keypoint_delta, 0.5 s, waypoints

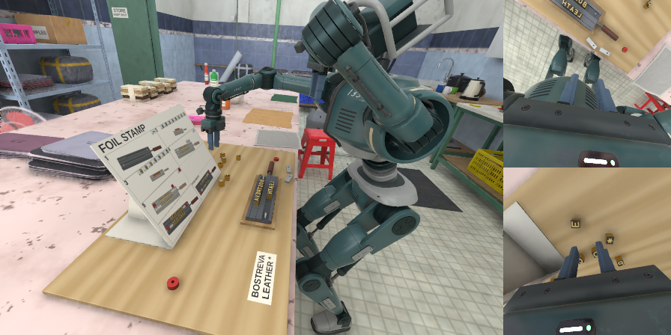R -139 393 895, 0 100 -4, 43 3 90, 32. L 215 132 758, 0 100 1, -15 -1 99, 32. Base. Camera 480, 3 48 88, 100 -6 0

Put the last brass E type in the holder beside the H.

R455500496489502515511498501 L500500500500500500501500500 B500500500
